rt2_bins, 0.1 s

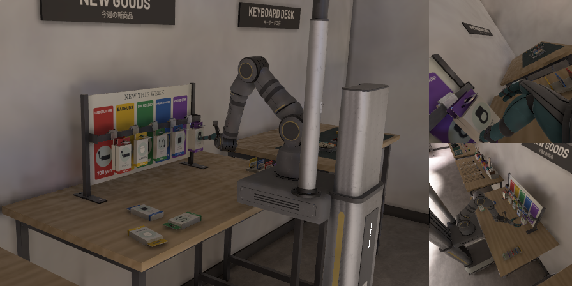R 545 -153 169, 99 -6 -16, -7 -100 -5, 70, tips 12 -2 105, 18 80 105, 3 80 105. Base. Camera -687 1516 622, 57 -79 -22, -81 -59 3

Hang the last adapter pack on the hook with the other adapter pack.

0 120 131 135 142 129 112 32 128 128 128 128 128 128 128 128 128 128 128 128
